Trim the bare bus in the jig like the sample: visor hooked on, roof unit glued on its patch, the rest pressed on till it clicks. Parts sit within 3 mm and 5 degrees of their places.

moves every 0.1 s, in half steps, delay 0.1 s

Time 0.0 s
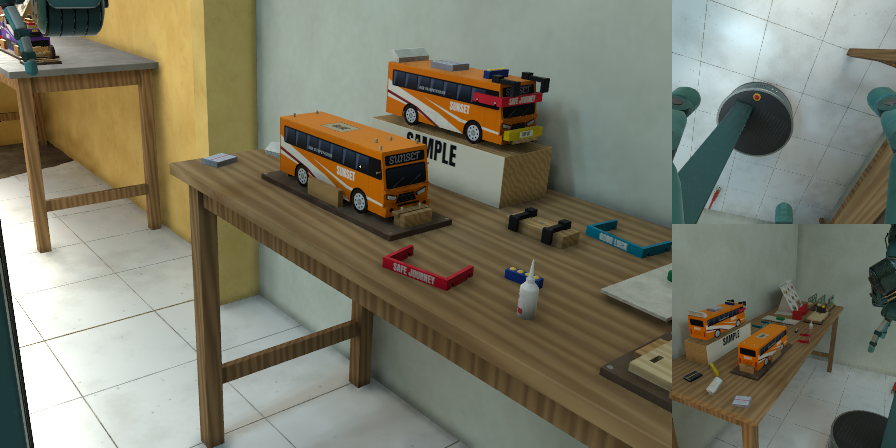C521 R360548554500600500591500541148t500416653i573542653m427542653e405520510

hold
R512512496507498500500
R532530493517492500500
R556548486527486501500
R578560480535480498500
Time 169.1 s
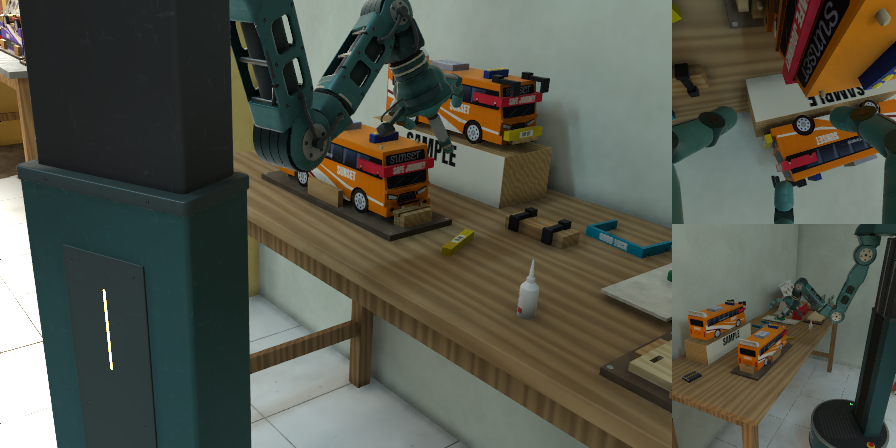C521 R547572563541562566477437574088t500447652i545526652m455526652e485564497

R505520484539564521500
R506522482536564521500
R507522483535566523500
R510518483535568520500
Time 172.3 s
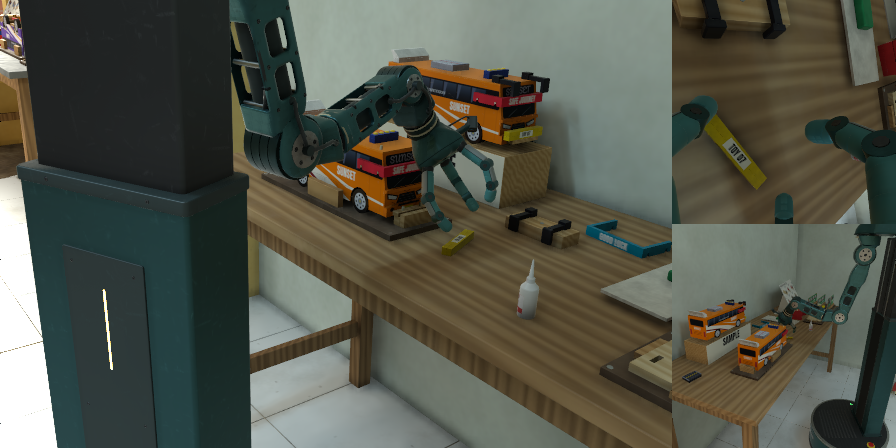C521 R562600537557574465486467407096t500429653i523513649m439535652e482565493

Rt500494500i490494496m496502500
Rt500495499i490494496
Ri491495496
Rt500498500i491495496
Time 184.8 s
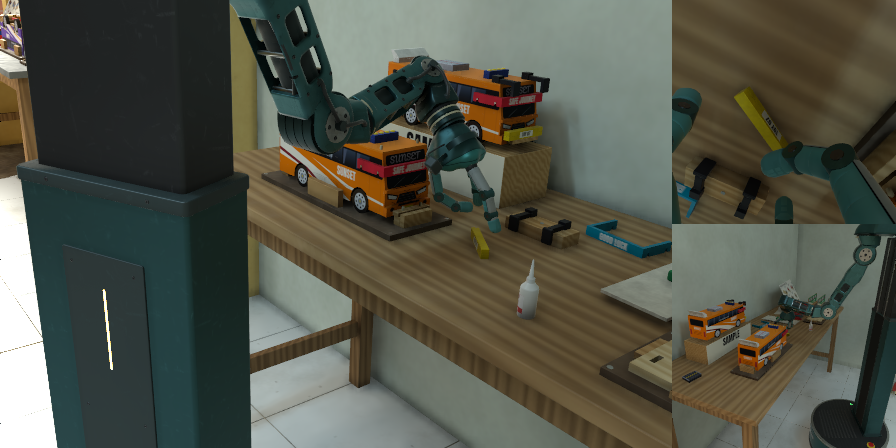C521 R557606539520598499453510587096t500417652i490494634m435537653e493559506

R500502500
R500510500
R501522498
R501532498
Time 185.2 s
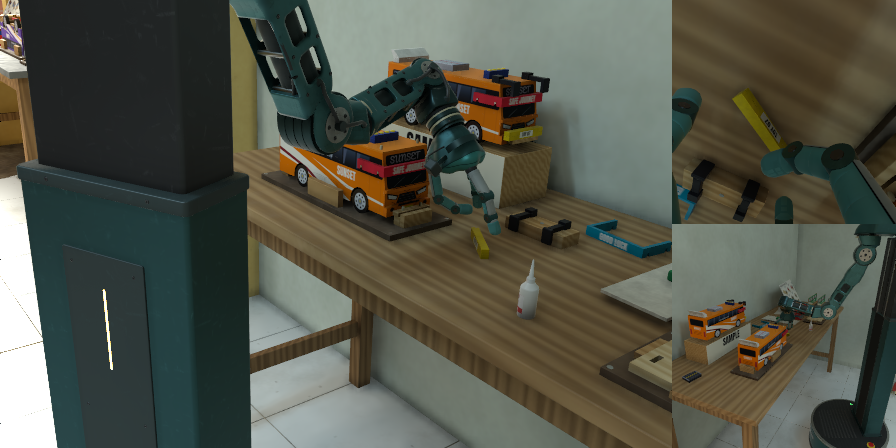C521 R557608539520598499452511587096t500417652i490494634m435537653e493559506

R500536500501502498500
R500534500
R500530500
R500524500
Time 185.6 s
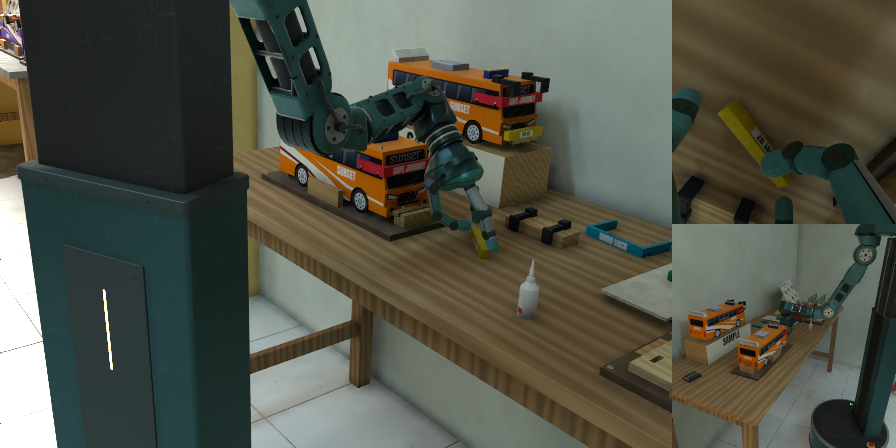C521 R557615539521598499453511588096t500417652i490494634m435537653e493559506

R500518500
hold
hold
hold
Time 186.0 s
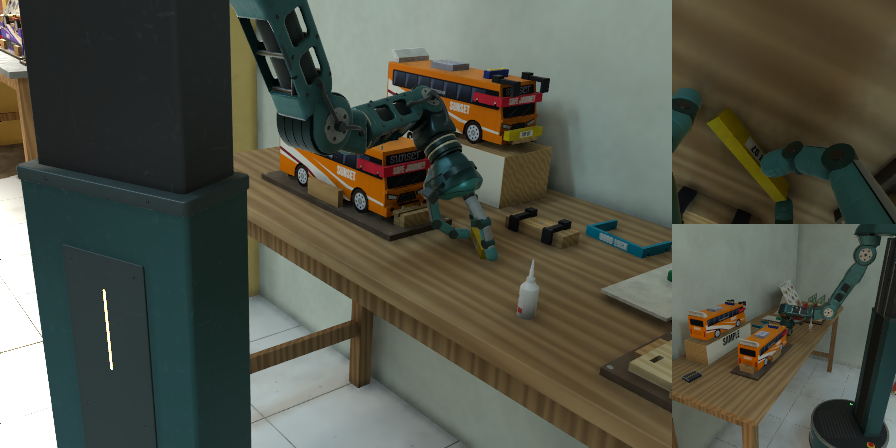C521 R557618539521598499453511588096t500417652i490494634m435537653e493559506

R500500500t500517500i518511518m503498499
hold
Rt500515500i514508514m504498500
Rt500511500i503502504m505497500
Rt500506500i500500502m501499500
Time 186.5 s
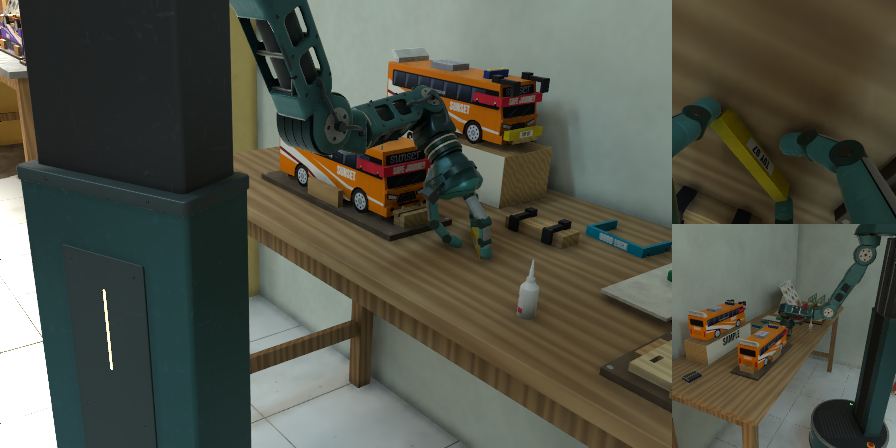C521 R558618539521598499453511588079t500434652i505503650m438536652e493559506

Rt500506500i502501501m502499500
Rt500514500i493496495m516491502
Rt500523499i483490487m531482501
Rt500529497i477487481m541477498
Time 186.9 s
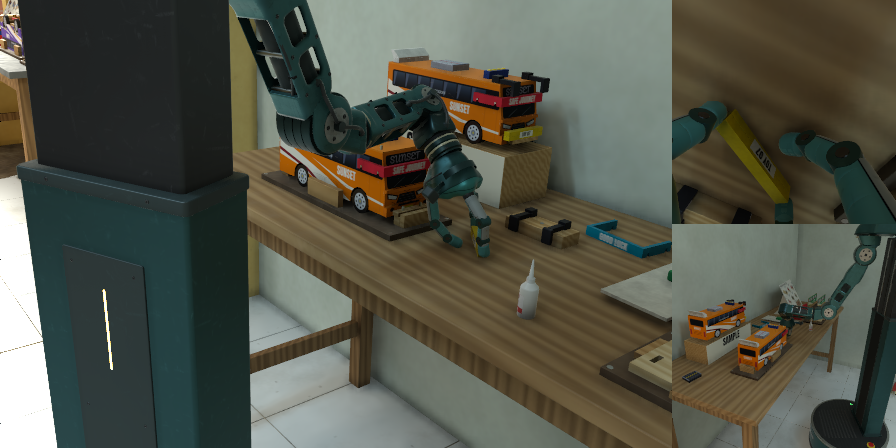C521 R557618539521598499453511588075t500439652i503502650m437536652e493559506

Ri485491486
Ri495497495m538479498
Ri502501503m538479498
Rm539479498
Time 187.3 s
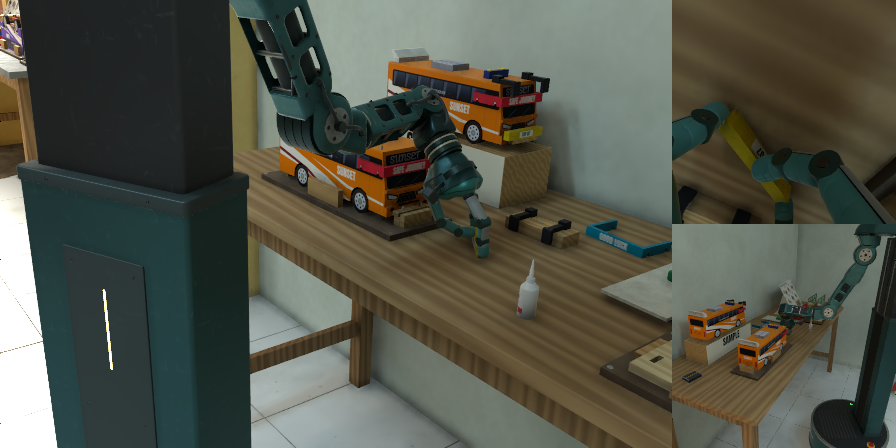C521 R557618539521598499453511588084t500440652i483490633m438536652e493559506

Rm539479498
Ri499500500m539480498
R502486501501502498500m539480498
R502460504504504498500m539480498
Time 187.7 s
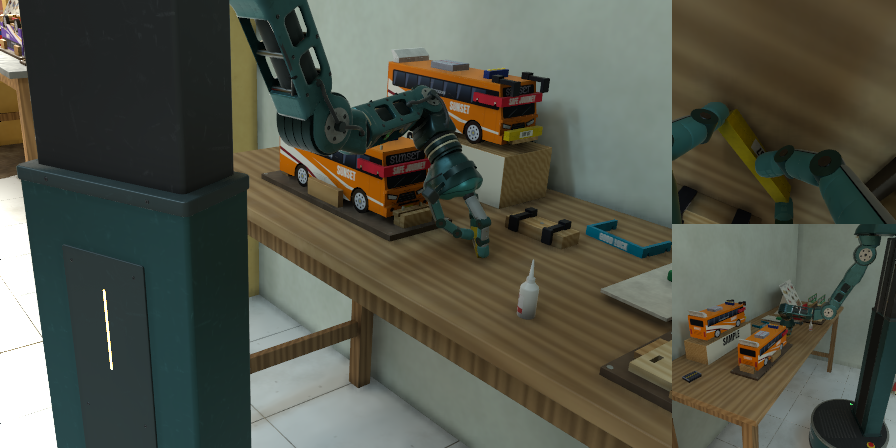C521 R557618539521598499453511588083t500440652i485491637m438536652e493559506

R505448506515516493500m539480498
R507452510532534486500m539480498
R511464513544546483500m539481498
R515472511547554482500m539481498
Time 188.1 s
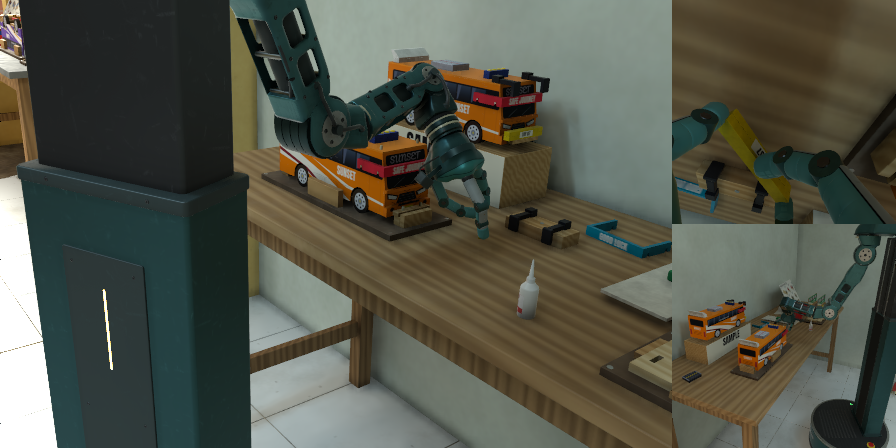C521 R559608541529595511470498595083t500440652i484491636m438536652e492560504

R515476506547558482500m540481498
R513476502546558484500m540481498
R513478499545558488500m540481498
R511480495545560493500m540481498
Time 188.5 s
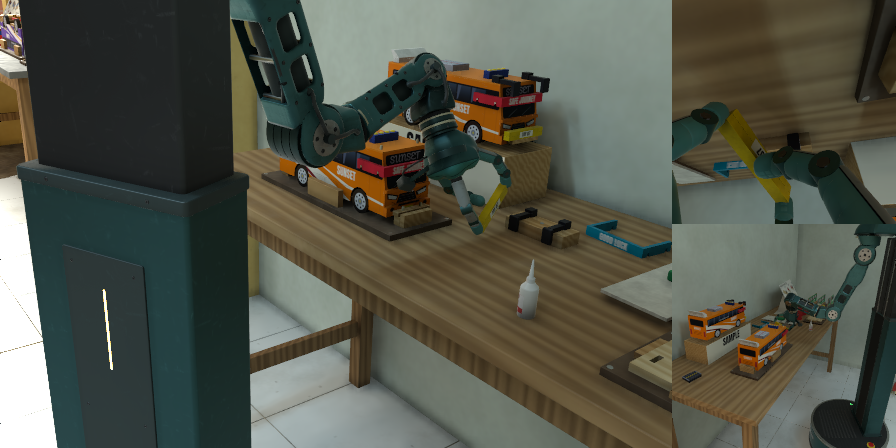C521 R563602542549583526510465593083t500440652i484491636m438536652e490562499

R509482491544562494500m540482498
R507484490543564499500m540482498
R503488492542564503500m540482498
R501490496541564508500m540482498
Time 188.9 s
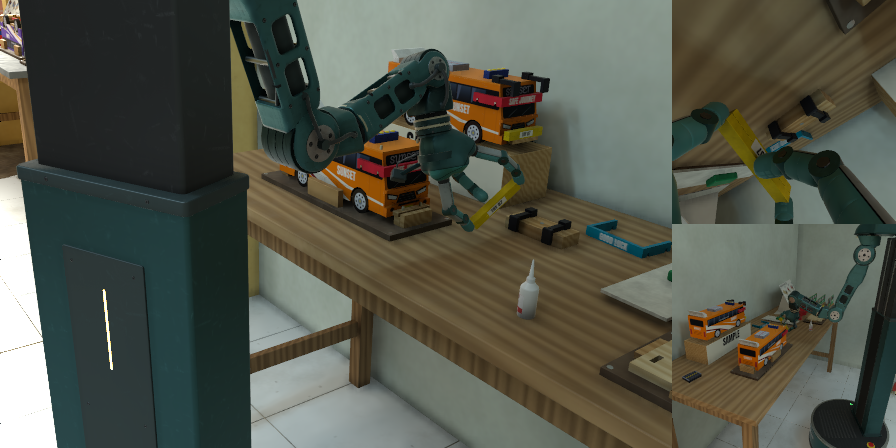C521 R565598541564573525546438563083t500440652i484491636m438536652e488563496

R497494498539564511500m540482498
R494496501537564514500m541483498
R492496504534566517500m541483498
R489496509532566521500m541483498
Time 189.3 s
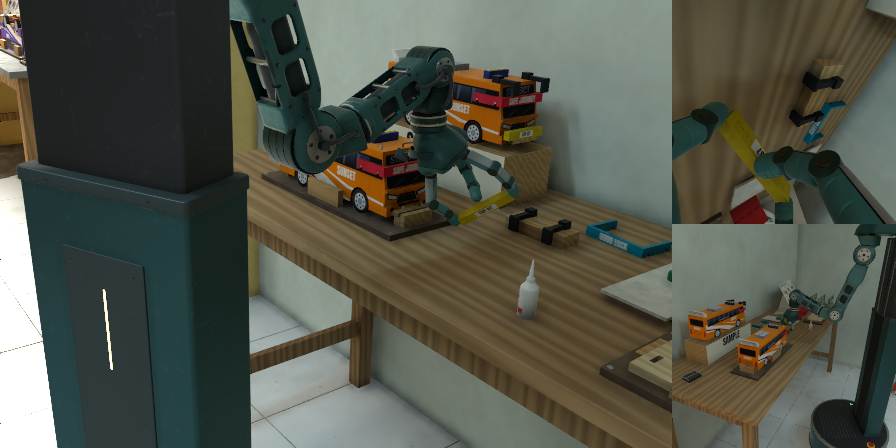C521 R564597541567573514572432514083t500440652i484491636m438536652e489563495

R483494513528568523500m541483498
R482492514524568525500m541483498
R483492513521568525500m541484498
R484492508521570525500m541484498
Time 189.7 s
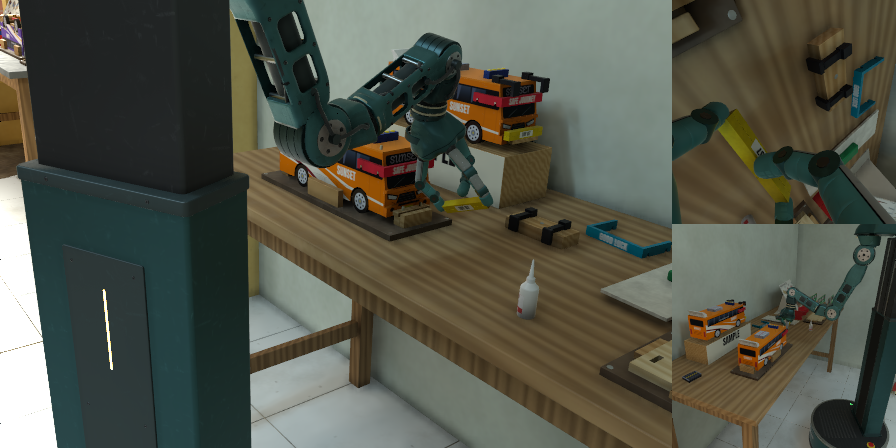C521 R560596543556583497576447463083t500440652i484491636m438536652e493561498

R482490504521570522500m541484498
R484492501521570522500t499528497m541484498
R486494499522570524500t499528497m542484498
R484494501524570525500t499528497m542485498
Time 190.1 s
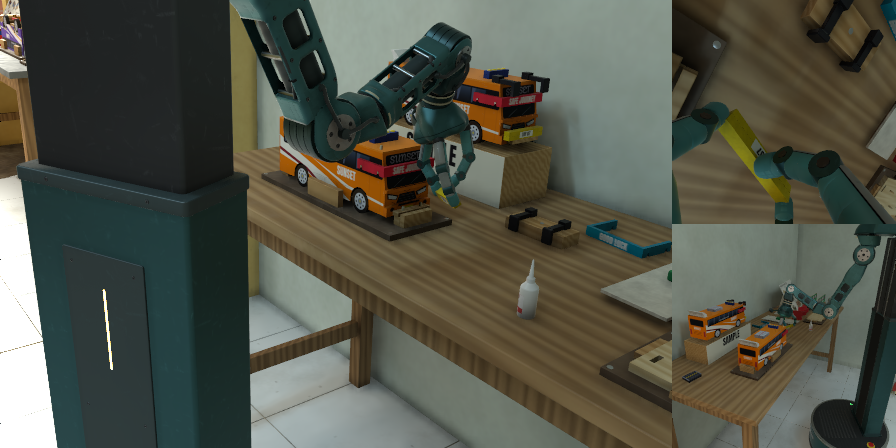C521 R556594544535592486552468421083t500440652i484491636m438536652e496560500

R483494503524568525500t499528497m542485498
R484496505526566526500t499528497m542485498
R485496511529564528500t499528497m542485498
R484494518529564531500t499528497m542485498
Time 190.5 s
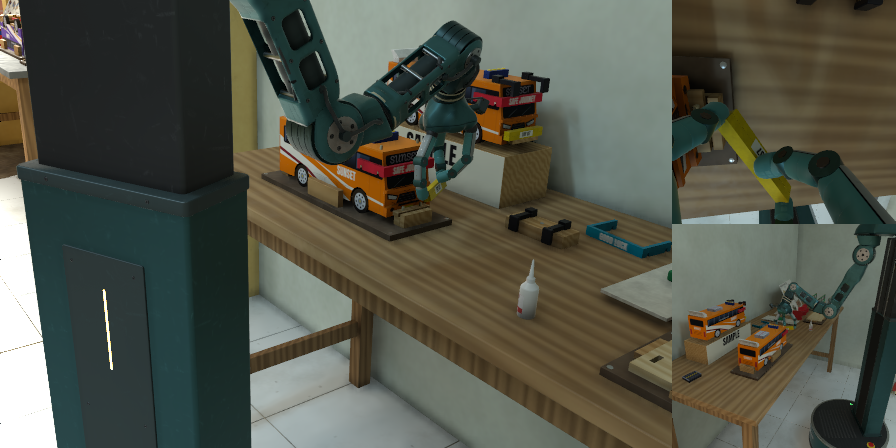C521 R552593545510599493509492401083t500440652i484491636m438536652e497560498

R481502526529558531500t499528497m542485498
R478518534527550527500t499528497m542486498
R478530534520536520500t499528497m542486498
R480538528510518510500t499528497m543486498
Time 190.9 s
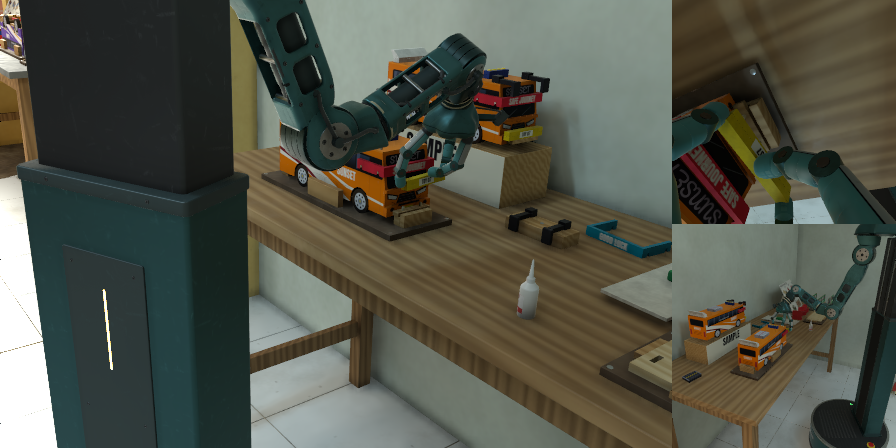C521 R547595552490599513468510406083t500440652i484491636m438536652e495561495

R488532516503506502500t499528497m543486498
R495516506t499528497m543486498
Rt499528497m543487498
Rt499528497m543487498
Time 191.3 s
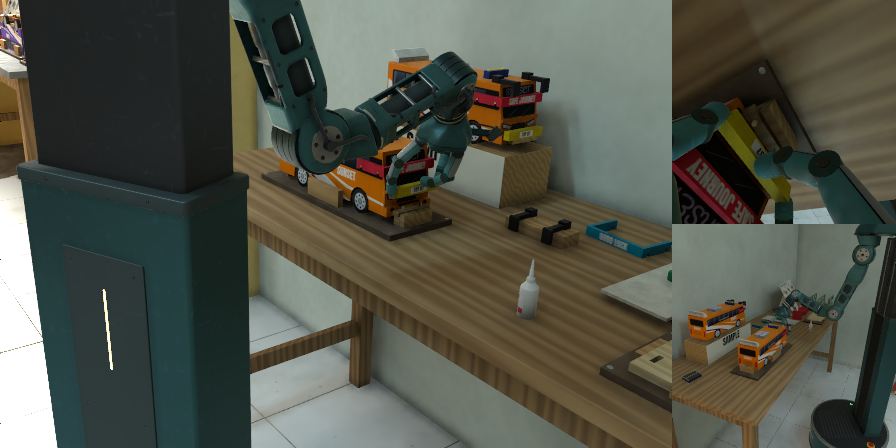C521 R545601555488598517463511408083t500440652i484491636m438536652e492562494

Rt499528497m543487498
R500502500t499528497m543487498
R499506502t499528497m543487498
R496510502t499528497m543487498
R496512502t499527497m543487498
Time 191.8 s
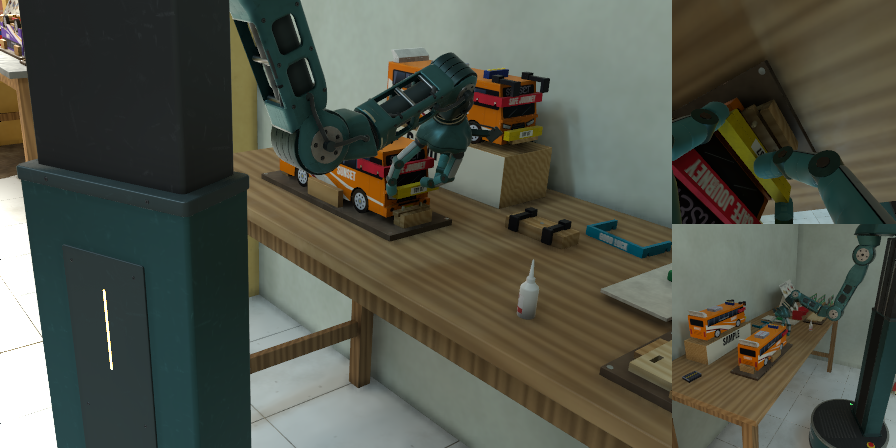C521 R545601555488598517463511408083t500440652i484491636m438536652e492563494

R499512502t499527497m543488498
R499510502502500501500t499527497m544488497
R498510503t499527497m544488497
R499510502t499527497m544488497
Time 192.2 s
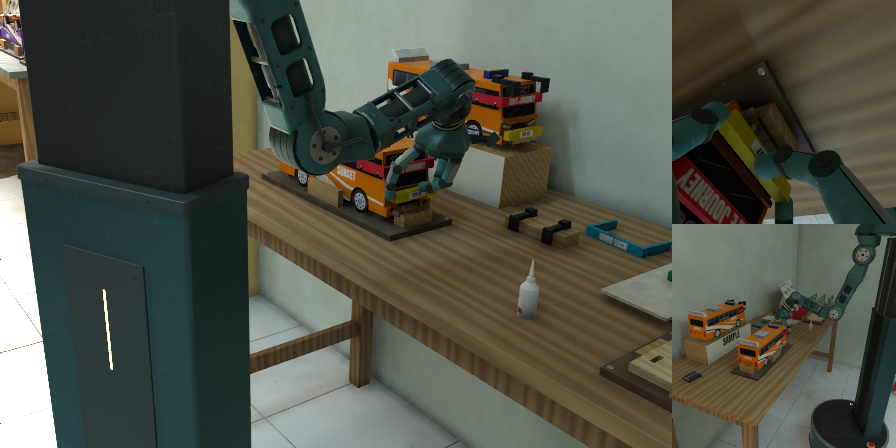C521 R544604555488598517464512408083t500440652i484491636m438536652e491563493

R499508502t499527497m544488497
R499508502t499527497m544488497
R499506502t499527497m544488497
R500506500t499527497m544489497
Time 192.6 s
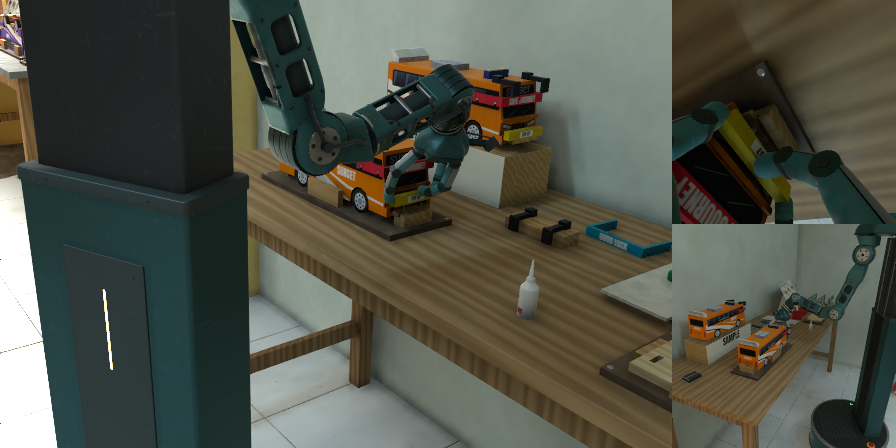C521 R544606556487598517464512408083t500440652i484491636m438536652e491563493

R500506500t499527497m544489497
R500506500t499527497m544489497
R500504500t499527497m544489497
R500504500t499527497m544489497
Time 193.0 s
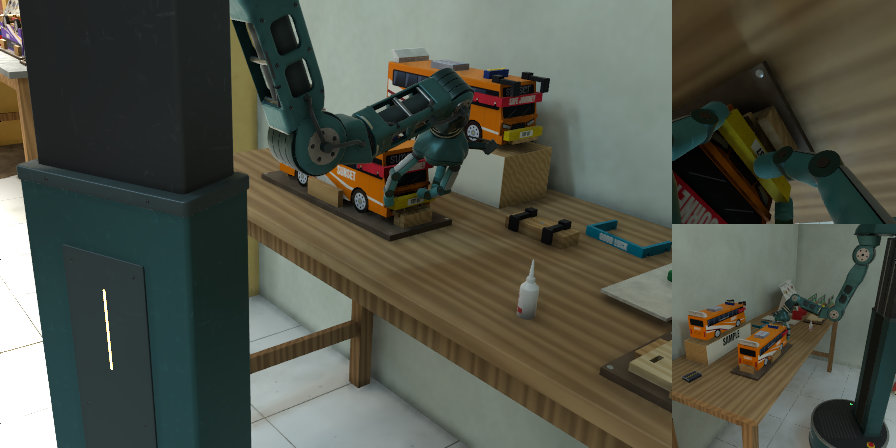C521 R544607556487598517463512408083t500440652i484491636m438536652e491563493

R500506500t499526497m544489497
R500506500t499526497m544489497
R500504500t499526497m544490497
R500504500t499526497m544490497
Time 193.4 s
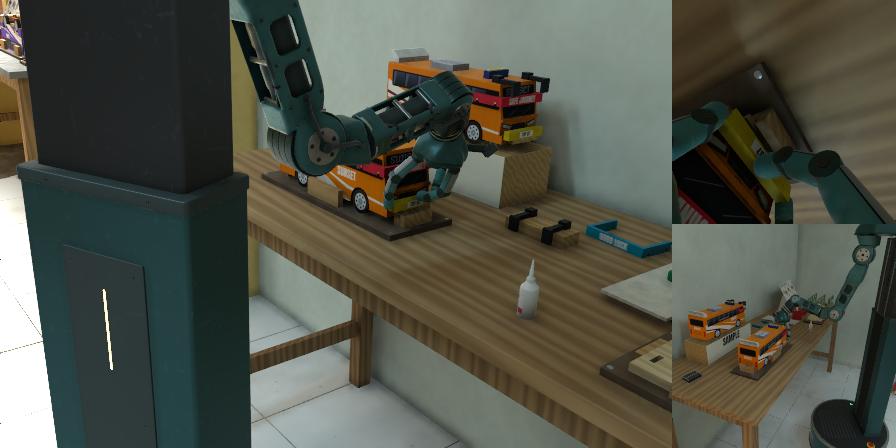C521 R544608556487598517463512408083t500440652i484491636m439535652e491563493

R500506500t499526497m545490497
R500506500t499526497m545490497
R500508500t499526497m545490497
R500510500t499526497m545490497
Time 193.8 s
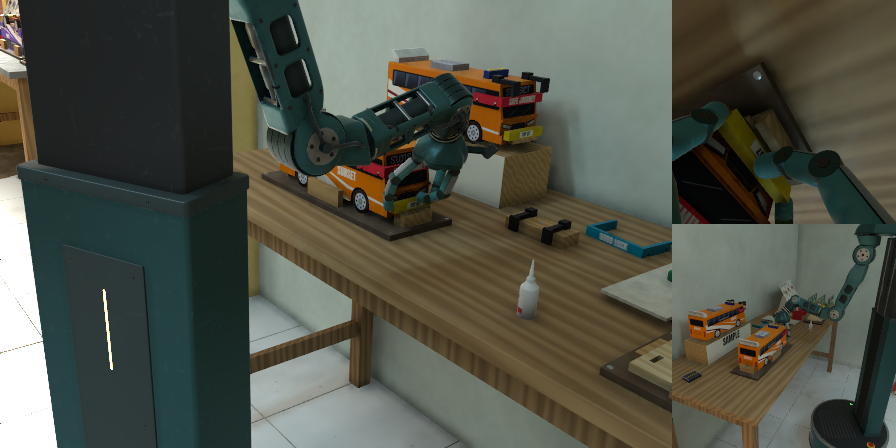C521 R544609556487598518464512408083t500440652i484491636m439535652e491563493

R500510500t499526497m545490497
R500512500498502499500t499526497m545490497
R500512500t499525498m545491497
R500514500t499525497m545491497
